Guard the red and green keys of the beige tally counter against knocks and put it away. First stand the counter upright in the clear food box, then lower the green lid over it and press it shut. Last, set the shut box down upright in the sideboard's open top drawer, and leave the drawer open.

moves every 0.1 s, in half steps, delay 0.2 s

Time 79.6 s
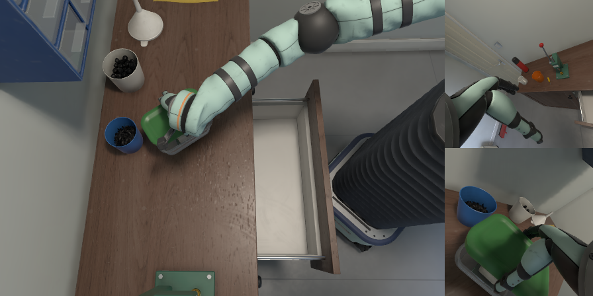C572 R463672326499600499443500582081t513487602i518593601m504593605e539618349 L573569238501600500569499572081t513510603i518411604m503410605e660527228

R508520494i498466504
R506516497
R504510501
R504504501
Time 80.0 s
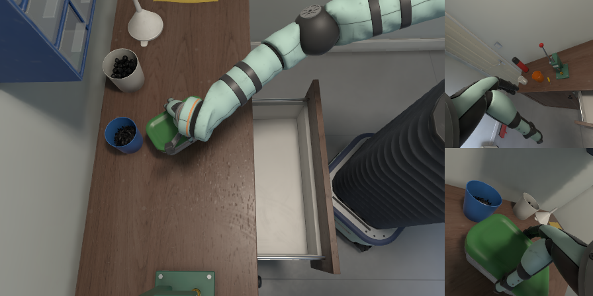C572 R465678324497600496443501582081t513487602i518593601m504593605e540621350 L573569238501600500569499572081t513510603i518411604m503410605e660527228

hold
Rm500470500
hold
hold
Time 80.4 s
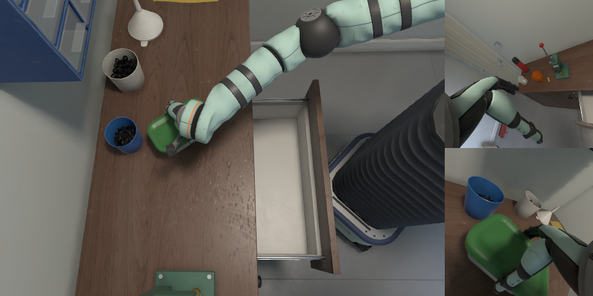C572 R465680324497600496443501582081t514487602i518593601m504593605e541622349 L573569238501600500569499572081t513510603i518411604m503410605e660527228

R503498500
R503504500
R504508498
R504510498
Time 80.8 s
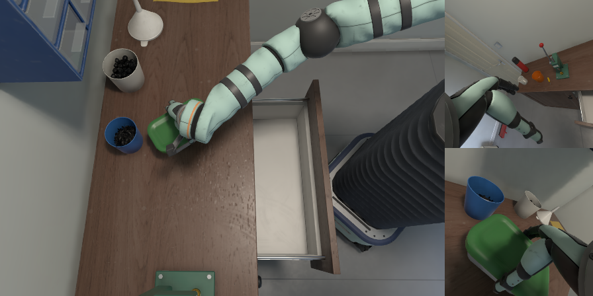C572 R465680324497600496443501582081t514487602i517593601m503593605e541622349 L573569238501600500569499572081t513510603i518411604m503410605e660527228

R503512500
R501512501
R501508501t498533502m501470501
R503508500
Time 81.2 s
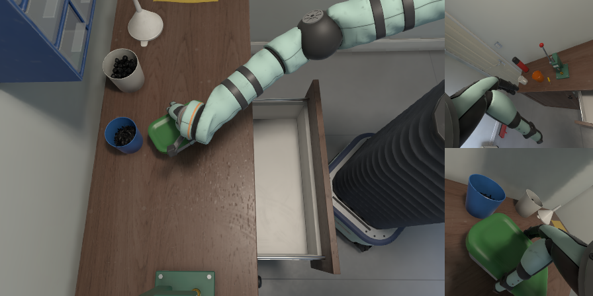C572 R465682324497600495443502582081t514487602i517593601m503593605e541622348 L573569238500600500569499572081t513510603i518411604m503410605e660527228

R504510501
R503510503
R501512501
Rt496534502
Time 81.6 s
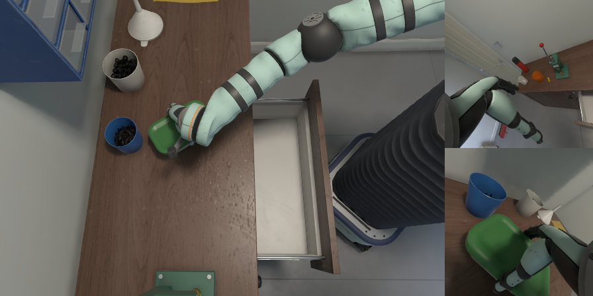C572 R465683324496600496443501582081t514487602i517593601m503593605e541622347 L574569238500600500569499572081t513510603i518411604m503410605e660527228

hold
hold
R503500503
R504490501
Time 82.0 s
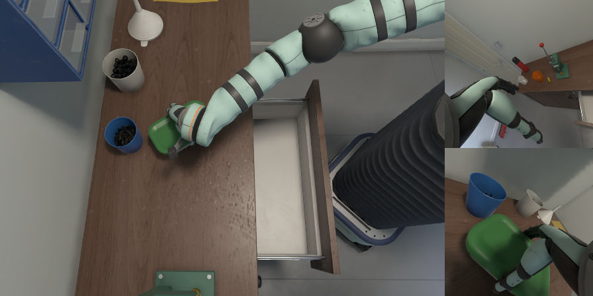C572 R465683324496600496443501582081t514487602i517593601m503593605e541622346 L574569238500600500569499572081t513510603i518411604m503410605e660527228

R513478498500496500500
R527466495500490500500
R549464488500482500500
R570472480500474500500t496534502i500465504m502471500
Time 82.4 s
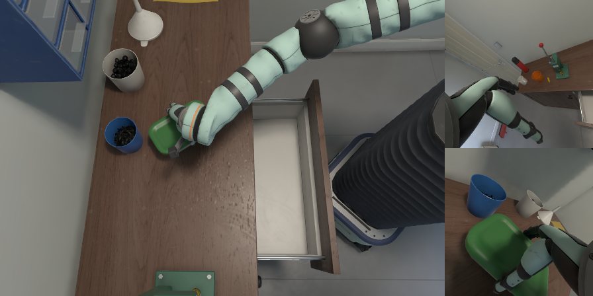C572 R466681324497600496441501581081t514487602i517593601m503593605e541623350 L572569238501600500569499572081t513510603i518411604m503410605e660527228

R585482476500468500500
R592490474500466500500e521514560
R595494471499464499500e519510553
R595494471500462497500e519508545
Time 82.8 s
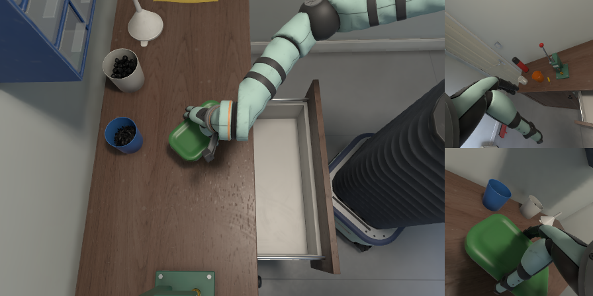C572 R482677319497600495426501567081t512487602i518593601m504593605e545627364 L573569238500600500569499572081t513510603i518411604m503410605e660527228

R595494471501462499500e518508536
R598494471500462500500e517508529
R598494471499464499500t499534502m500471500e515508525
R598494471500464497500e513508518
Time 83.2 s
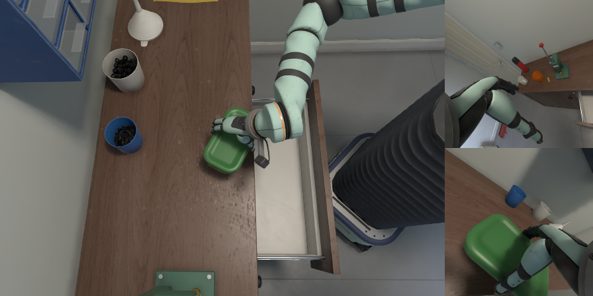C572 R502676313498600495410500543081t512487602i519593601m505593605e549629375 L573569238501600500569499572081t513510603i518411604m503410605e660527228

R598494471501462499500e512508514
R592496471500464500500e510508510
R581500474499468499500t500534502
R567504481500474497500
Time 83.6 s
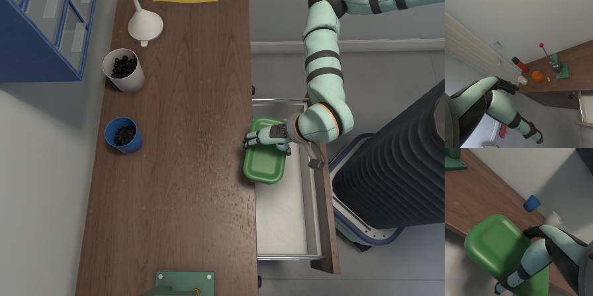C572 R523676306500600495401500517081t512487602i519593601m504593605e553631379 L573569238501600500569499572081t513510603i518411604m503410605e660527228

R548518487501482499500
R527536492500490500500
R511556497
R506572500
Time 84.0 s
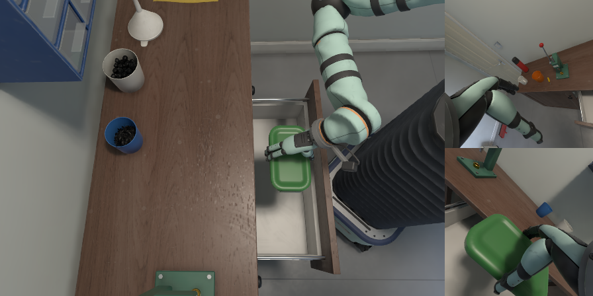C572 R535680302501600495400501500081t513487602i518593601m504593605e555634380 L573569238501600500569499572081t513510603i518411604m503410605e660527228

R504584501t500534502m500471500e511518491
R503590500e511518485
R501588499e514522483
R500586500e513522480
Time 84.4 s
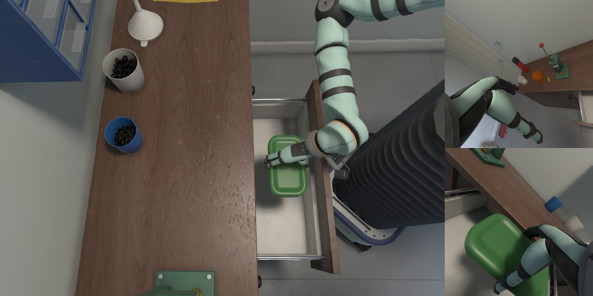C572 R536698302501600495400501499081t514487602i518593601m504593605e558638379 L573569238501600500569499572081t513510603i518411604m503410605e660527228

R492580500e508520477
R480570501e505514474
R470558500e500510473
R462546500e495504470
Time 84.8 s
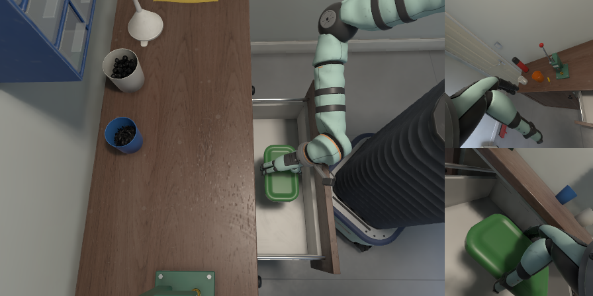C572 R534718302501600495400501499081t515487602i518593601m504593605e561643374 L573569238501600500569499572081t513510603i518411604m503410605e660527228

R463542501
R467536500
R479532499
R486524501
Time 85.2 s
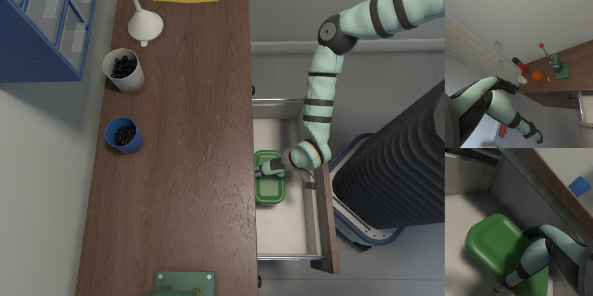C572 R526730302502600495400501499081t515487602i518593601m504593605e561645367 L573569238501600500569499572081t513510603i518411604m503410605e660527228

R494514500
R500504500
R503498500
hold
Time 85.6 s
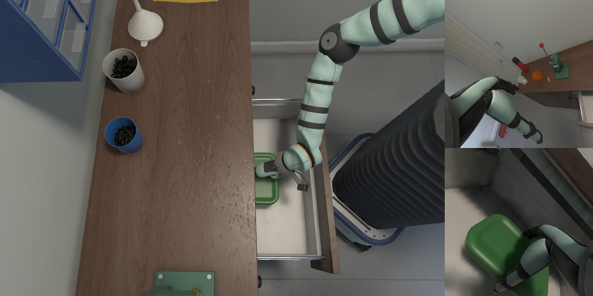C572 R523736302501600495400501499081t515487602i518593601m504593605e561646363 L573569238501600500569499572081t513510603i518411604m503410605e660527228

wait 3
R500496500t497534502
hold
R501494499
hold
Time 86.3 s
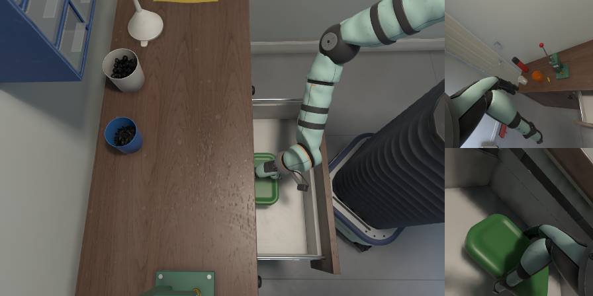C572 R523736302501600495400501499081t515487602i518593601m504593605e562647362 L573569238501600500569499572081t513510603i518411604m503410605e660527228

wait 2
R503496500
R503498500
R501500501
R501502501
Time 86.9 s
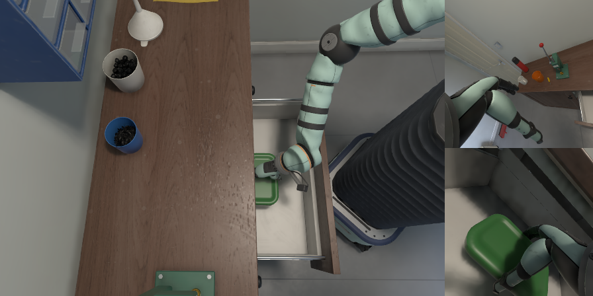C572 R523736302501600495400501499081t514487602i518593601m504593605e562647362 L573569238501600500569499572081t513510603i518411604m503410605e660527228

R503504500
R501506499
R501506499
R503506500
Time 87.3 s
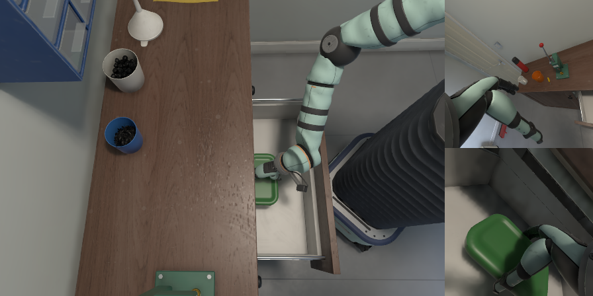C572 R523738302501600495400501499081t514487602i518593601m504593605e562647361 L573569238501600500569499572081t513510603i518411604m503410605e660527228

R503494500
hold
hold
hold
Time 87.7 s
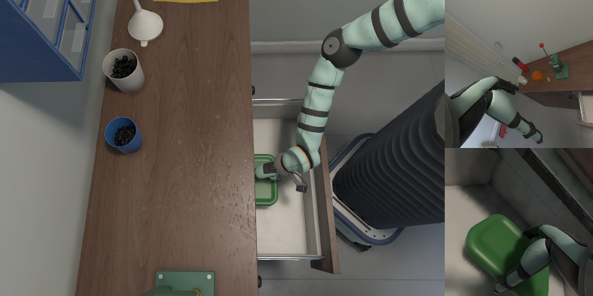C572 R523738302501600495400501499081t514487602i518593601m504593605e562648360 L573569238500600500569499572081t513510603i518411604m503410605e660527228

hold
hold
R501498501t499526504i499474505m501478502
Rt499509502i500491503m500493501
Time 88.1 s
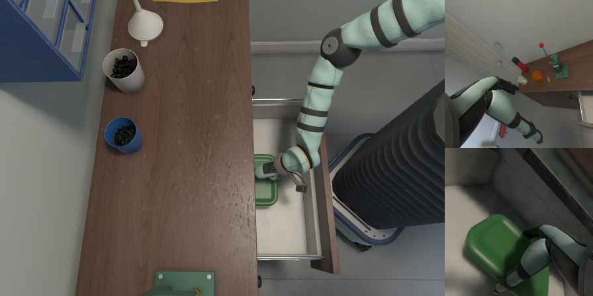C572 R523738302501600495400501499081t514487602i518593601m504593605e562648360 L573569238501600500569499572081t513510603i518411604m503410605e660527228

Rt500499500i500501500m500501500
Rt500499500i500501499m500501499
R503496500t500499500i500501499m500502499
Rt499500500i500501499m500502498
Rt500498499i499505496m500505496
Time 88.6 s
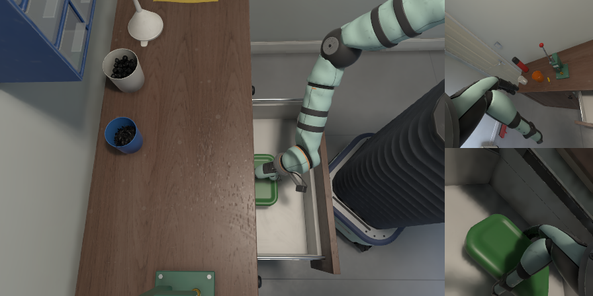C572 R523739302501600495400501499081t514483601i519596600m504595605e562648360 L573569238501600500569499572081t513510603i518411604m503410605e660527228

Rt499492494i499513490m500509493
Rt498490492i499514490m500507494
Rt499494495i500509494
Rt499499499i500501500m500501499
Rt500502501i500497503
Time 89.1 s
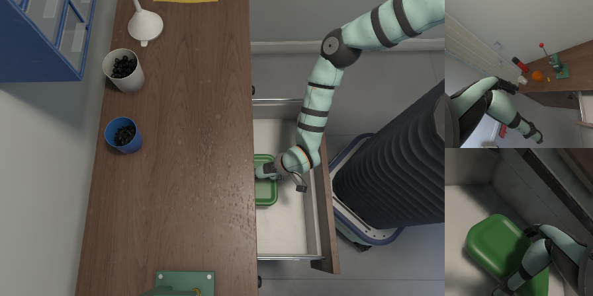C572 R523738302501600495400501499081t513476597i518607592m504602599e562648360 L573569238501600500569499572081t513510603i518411604m503410605e660527228

Rt500502501i500495504m500499500
Ri500495504
Ri500495504
Ri500497502
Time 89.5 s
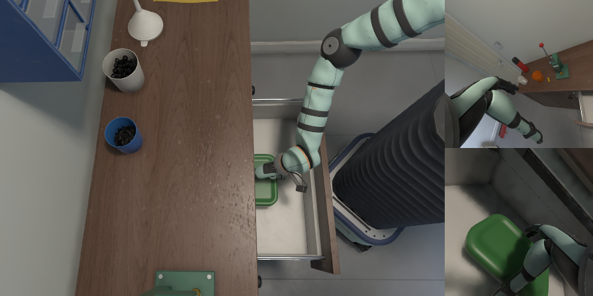C572 R523739302501600495400501499081t513475595i518607593m504603597e562648360 L573569238501600500569499572081t513510603i518411604m503410605e660527228

hold
R501490501
R504482501
R507472501
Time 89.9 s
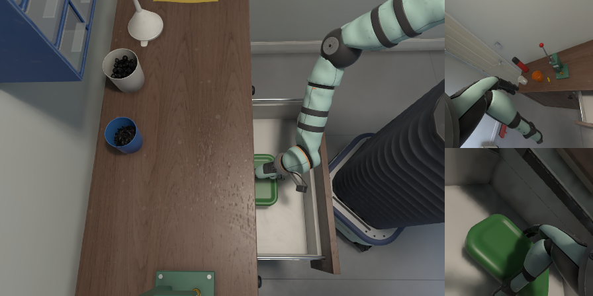C572 R523739302501600495400501499081t513476596i518602596m504602597e562648360 L573569238501600500569499572081t513510603i518411604m503410605e660527228

R510462501
R520452502
R533448500
R541444500e498490531
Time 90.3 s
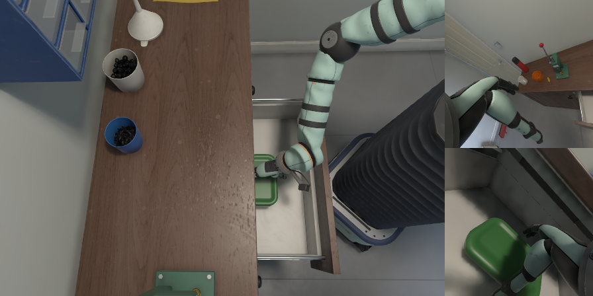C572 R524733302501600495400501499081t513476596i518602596m504602597e562646364 L573569238501600500569499572081t513510603i518411604m503410605e660527228

R547442503e500490530
R541434500
R530424500
R518412501
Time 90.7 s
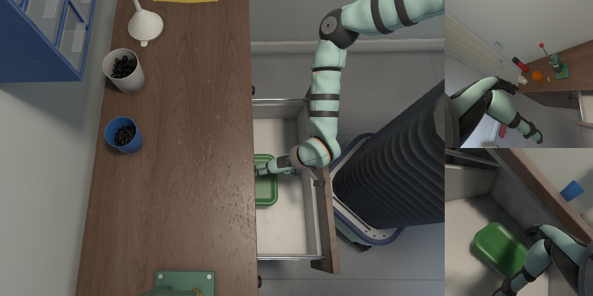C572 R532722302501600494400501499081t513476596i518602596m504602597e562644372 L573569238501600500569499572081t513510603i518411604m503410605e660527228

R508404500e484478520
R506400500e481474515
R503400500e483478512
R501408499e486482506
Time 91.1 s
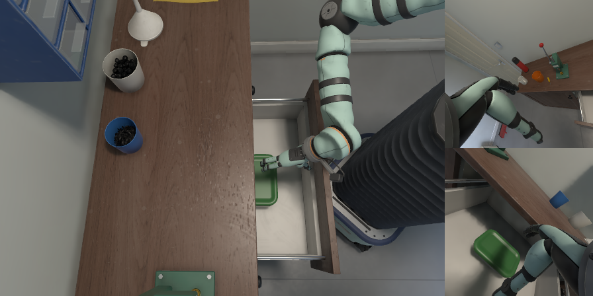C572 R536703302501600494400501499081t513476596i518602596m504602597e560641378 L573569238501600500569499572081t513510603i518411604m503410605e660527228

R503422500e487486502
R503442500
R501464499
R500482500
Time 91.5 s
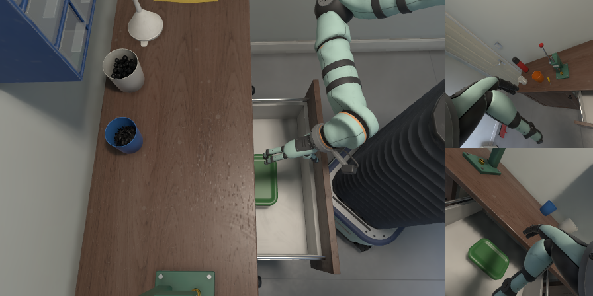C572 R537684302501600494400501499081t513476596i518602596m504602597e557636380 L573569238501600500569499572081t513510603i518411604m503410605e660527228

hold
hold
hold
hold
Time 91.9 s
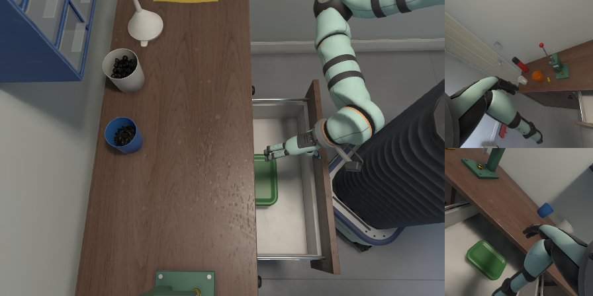C572 R536679302501600495400501499081t513476596i518602596m504602597e557636380 L573569238501600500569499572081t513510603i518411604m503410605e660527228

hold
hold
hold
hold
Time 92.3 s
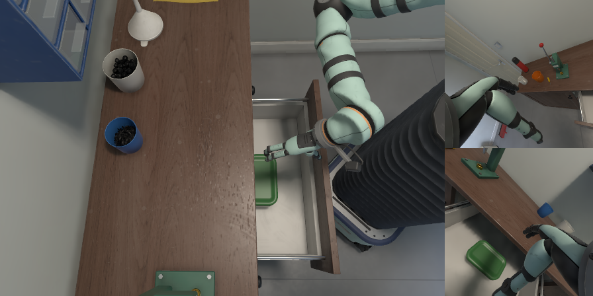C572 R536679302501600495400501499081t513476596i518602596m504602597e557636380 L573569238501600500569499572081t513510603i518411604m503410605e660527228

hold
hold
hold
hold
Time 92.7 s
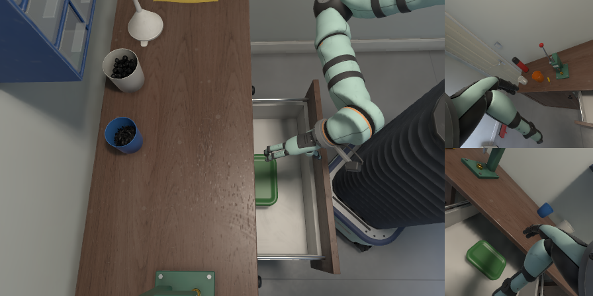C572 R536679302501600495400501499081t513476596i518602596m504602597e557636380 L573569238501600500569499572081t513510603i518411604m503410605e660527228

done
